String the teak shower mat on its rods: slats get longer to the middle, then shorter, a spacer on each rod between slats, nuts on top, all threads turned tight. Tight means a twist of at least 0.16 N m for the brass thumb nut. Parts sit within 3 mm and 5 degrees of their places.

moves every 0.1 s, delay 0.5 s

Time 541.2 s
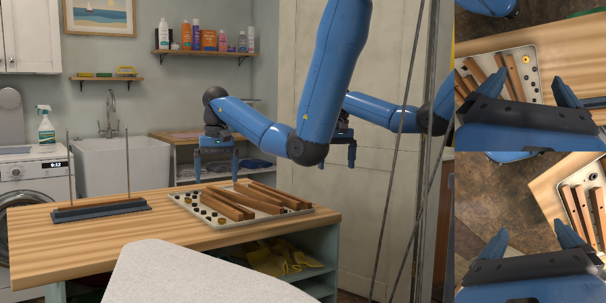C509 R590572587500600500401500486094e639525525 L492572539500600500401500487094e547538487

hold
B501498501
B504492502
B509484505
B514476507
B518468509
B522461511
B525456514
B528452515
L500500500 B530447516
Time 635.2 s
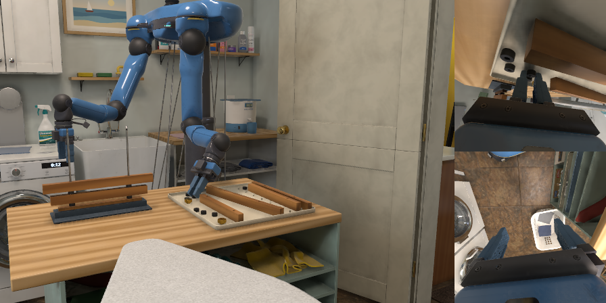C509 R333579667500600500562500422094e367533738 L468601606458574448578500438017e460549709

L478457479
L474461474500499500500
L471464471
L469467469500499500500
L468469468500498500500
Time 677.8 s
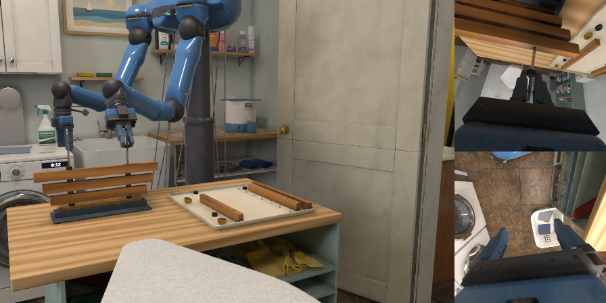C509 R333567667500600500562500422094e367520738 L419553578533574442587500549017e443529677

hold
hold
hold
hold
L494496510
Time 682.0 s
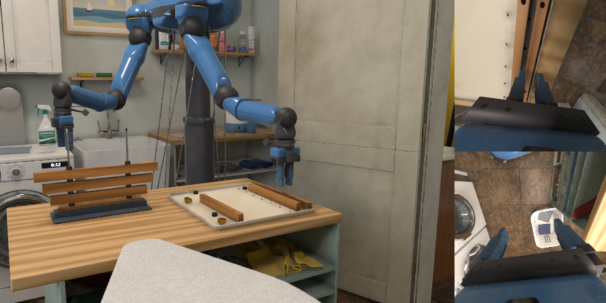C509 R333567667500600500562500422094e367520738 L549590601500600500588500548024e499516661

L499519500
L499522499
L500520500
L500511500
hold
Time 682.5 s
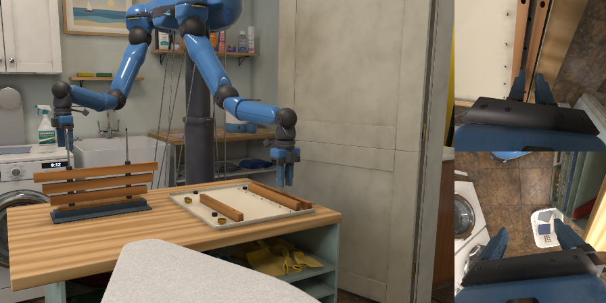C509 R333567667500600500562500422094e367520738 L549591601500600500588500548024e499515661

hold
L500500501500500500476
hold
hold
hold
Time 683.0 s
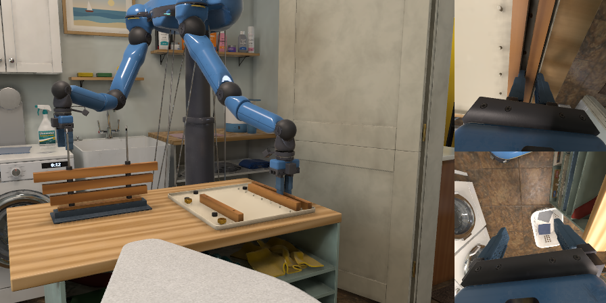C509 R333567667500600500562500422094e367520738 L549600601500600500588500548024e501512658

hold
hold
hold
hold
L500486500
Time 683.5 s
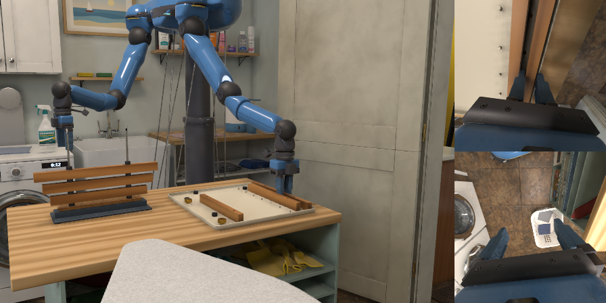C509 R333567667500600500562500422094e367520738 L549600601500600500588500548020e501512658

L500473499
L495470498500501500500
L488471497500503500500
L477471493500506500500
L466471489500509500500
L459473487500511500500
L455476485501511501500
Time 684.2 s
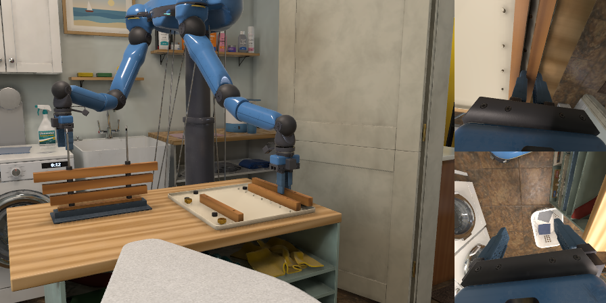C509 R333567667500600500562500422094e367520738 L549595601500600500588500548017e499514660

L453479484501512501500
L453481484500512500500
L453482483500513500500
L453482483500514501500
L453482482500514501500
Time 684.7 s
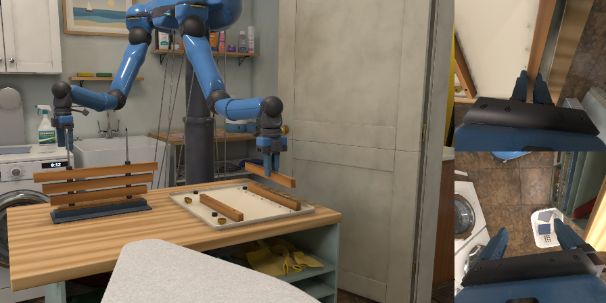C509 R333567667500600500562500422094e367520738 L535579596501600499593500536017e490521663

L453482482500514500500
L453482481500514500500
L453482481500515501500
L453482481500515501500
L454482480500515500500
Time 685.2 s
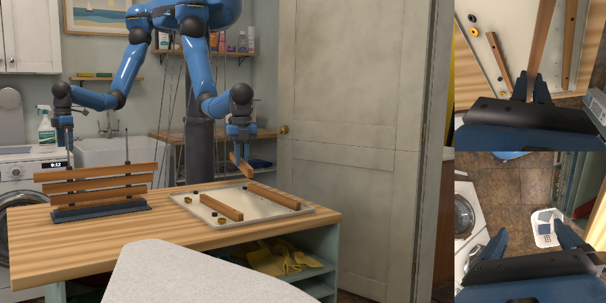C509 R333567667500600500562500422094e367520738 L509568587500600500599500513017e479522660

L454482481500516500500
L454482481500516500500
L454482480500516500500
L453482480500516501500
L453482481500516501500
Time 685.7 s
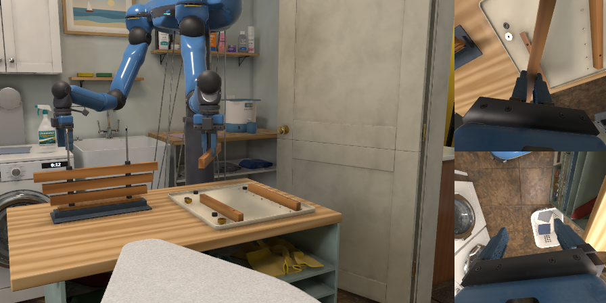C509 R333567667500600500562500422094e367520738 L483559576500600500599500485017e470519653

L453482482500516500500
L453482484500516500500
L452482486499516500500
L451482488499515500500
L450481491500515500500
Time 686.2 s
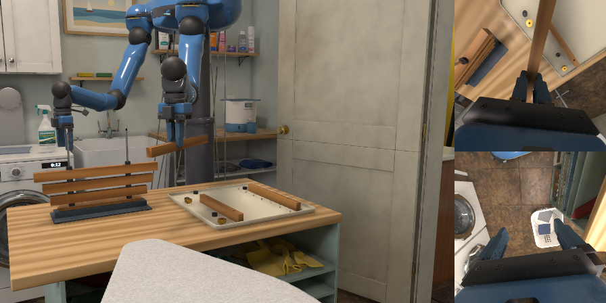C509 R333567667500600500562500422094e367520738 L457549565500600500590500456017e460511642

L450481497500514501500
L451482503500513501500
L454483511500511500500
L457484517500509500500
L460487521500507500500
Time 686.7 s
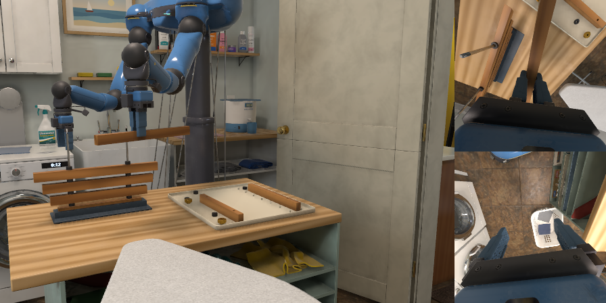C509 R333567667500600500562500422094e367520738 L430540556501600500572499431017e446498633

L465490521500506500500
L476496516500504500500
L486501509500502500500
L494504504
L499505500
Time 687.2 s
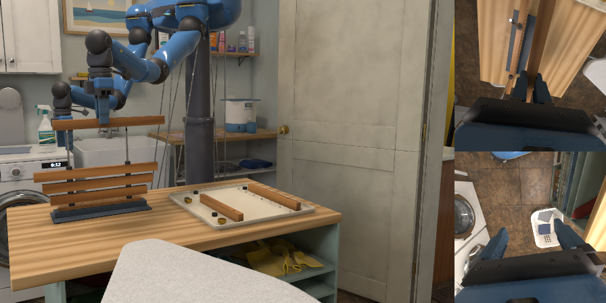C509 R333567667500600500562500422094e367520738 L404531559500600500554500416017e433490632

hold
hold
hold
hold
L500502501
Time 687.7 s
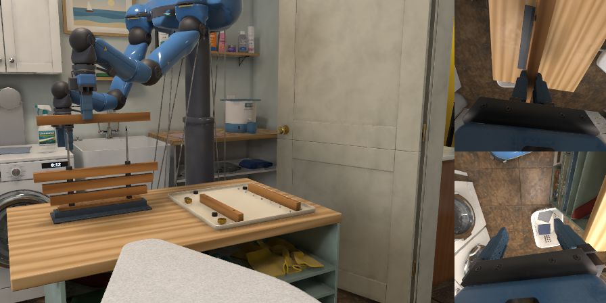C509 R333567667500600500562500422094e367520738 L392529566501600500549499413017e427492635

L501506502
L501508501
L501507500
hold
L500501501
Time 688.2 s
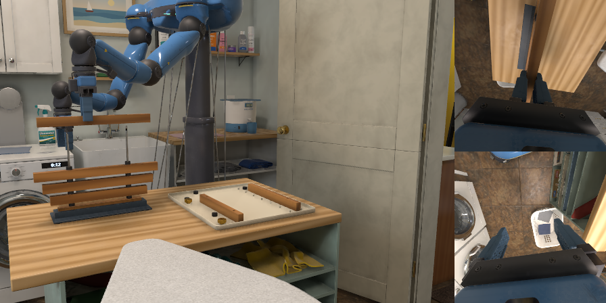C509 R333567667500600500562500422094e367520738 L392530566500600500549500413017e427492635

hold
L500499501
L500500500
L500510500
L500521501
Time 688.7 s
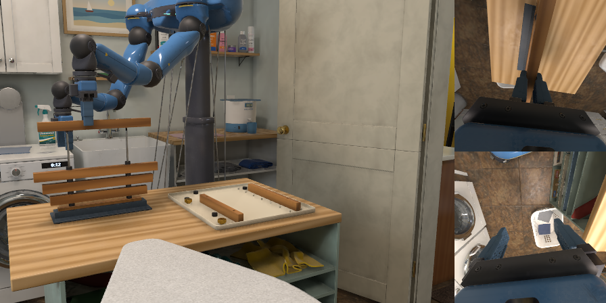C509 R333567667500600500562500422094e367520738 L392534566500600500549500413017e427493636

L500530501
L500535500
L501537500
L501536500
L500530501
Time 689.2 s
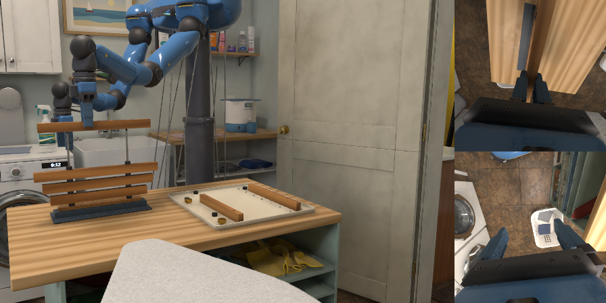C509 R333567667500600500562500422094e367520738 L392536566500600500549499413017e427493636

L500522501500500501515
L500511500
L500502500
L500499500
hold
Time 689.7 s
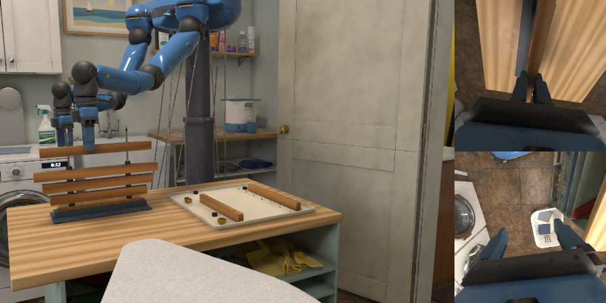C509 R333567667500600500562500422094e367520738 L392555566501600500549500413017e428496638

hold
hold
hold
L500489501
L501480500
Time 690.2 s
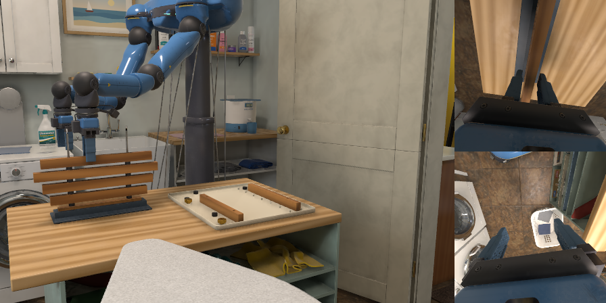C509 R333567667500600500562500422094e367520738 L392561566500600500549500413032e428496637

L506478499499497501500
L512479498498493503496
L519480497497489504500
L525481495496486505500
L529484495496484506500
L529487496495484506500
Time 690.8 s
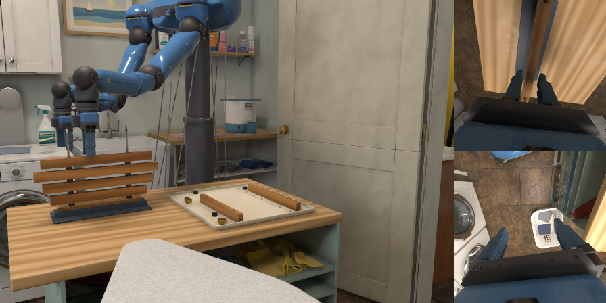C509 R333567667500600500562500422094e367520738 L393556566499600500549500413032e428496638

L531492497494484506500
L533497498494484506500
L535503500494484505500
L537508503494484504500
L539514505493484504500
